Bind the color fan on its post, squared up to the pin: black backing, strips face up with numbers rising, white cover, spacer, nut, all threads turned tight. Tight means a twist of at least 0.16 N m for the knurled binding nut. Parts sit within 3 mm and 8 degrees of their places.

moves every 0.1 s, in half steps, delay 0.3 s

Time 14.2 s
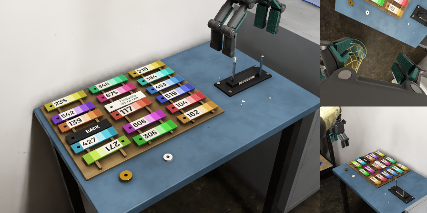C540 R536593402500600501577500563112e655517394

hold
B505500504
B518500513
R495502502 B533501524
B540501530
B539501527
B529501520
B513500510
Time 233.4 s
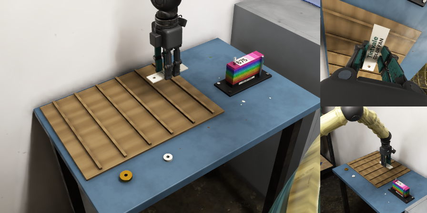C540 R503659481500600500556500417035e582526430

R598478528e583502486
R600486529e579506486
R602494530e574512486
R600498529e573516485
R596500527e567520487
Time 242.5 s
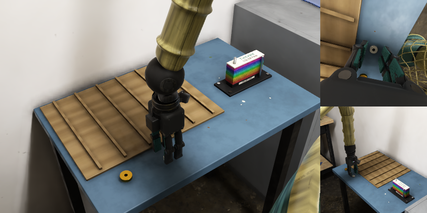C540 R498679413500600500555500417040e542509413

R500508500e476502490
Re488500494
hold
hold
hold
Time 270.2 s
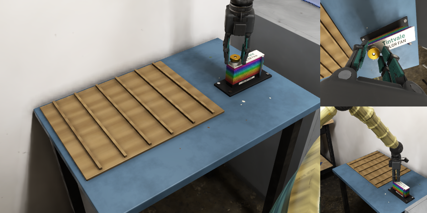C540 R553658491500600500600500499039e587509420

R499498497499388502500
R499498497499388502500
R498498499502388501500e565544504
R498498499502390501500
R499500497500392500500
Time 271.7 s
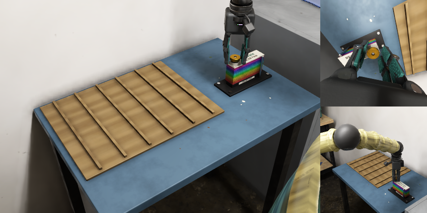C540 R553658491500600500400500500039e633539424

R498498499500502500500
R496496498500554500500e493490501
R496498498500590500500
R496498498500602500496e482476500
R496498498501604498500
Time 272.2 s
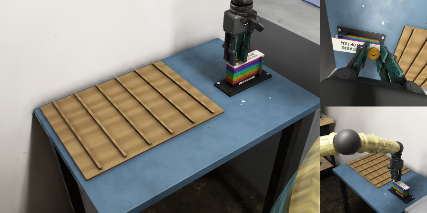C540 R553658491500600500408500460029e636544424

R498498499501604498500e476470499
R498498499498604499500
R498498499498606499500e469466500
R498498499499608497500
R498498499499608497500e456460498
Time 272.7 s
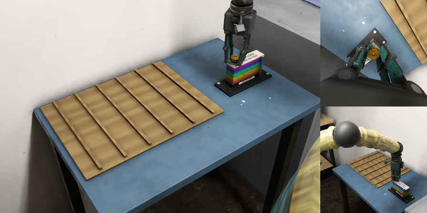C540 R553658491499600500416499554029e631537424

R498498499499608497500
R499498497499610497500e448458496
R499498497499612497500
R499498497498614499500
R499498497498614499500e433460495
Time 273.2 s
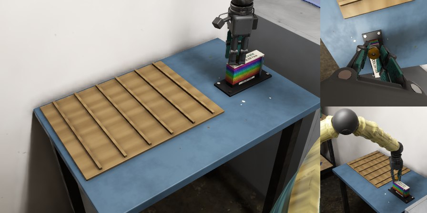C540 R553658491500600500503500600029e620526423

R499498497499614497500
R499498497499614497500e425466493
R499498497498614499500
R499498497498614499500
R499498497499614497500
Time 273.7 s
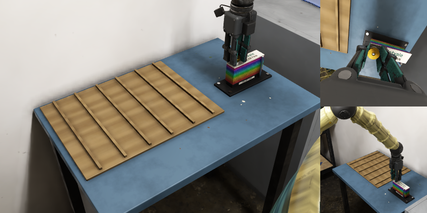C540 R553658491500600501590500544029e602514422

R499498497499614497500e417482491
R498498499499614497500
R501498498499614497500
R498498499499612497500
R498498499499612497500e422500489
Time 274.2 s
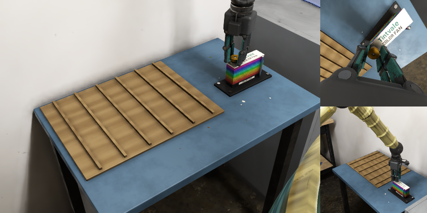C540 R553658491499600500580501440029e581507419

R500498500498588499500
R500498500498542499500
hold
hold
R500498500500496500510
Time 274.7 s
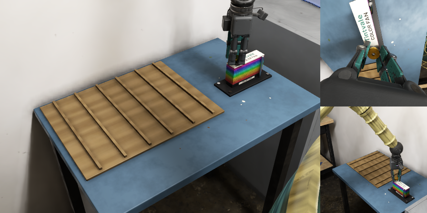C540 R553658491500600500499500400029e561506416

R500498500500486500500
R498500499500448500500
R499500497500408500500
R501498498500390500500
R501498498499386502500e585508514
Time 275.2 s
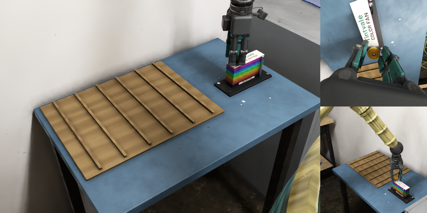C540 R553658491500600500508500400039e561506416

R498498499499386502500
R499500497501388503500
R498500499502388501500e582520511
R499498497500386500500
R499498497499386502500
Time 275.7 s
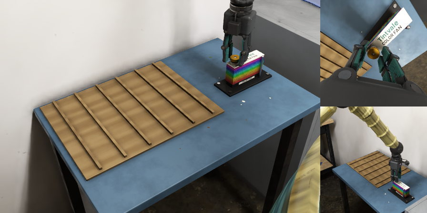C540 R553658491500600500590500457039e580508419

R498500499501388503500
R498498499502388501500e575536507
R499498497500388500500
R501500498500386500500
R500500500501386503500
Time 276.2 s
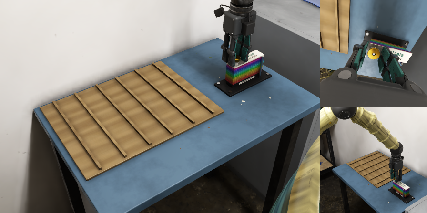C540 R553658491500600500580500560039e602515422

R498498499501390503500e561546504
R499498497500392500500
R499498497500392500500e546542503
R498498499502392501500
R499500497501394503500
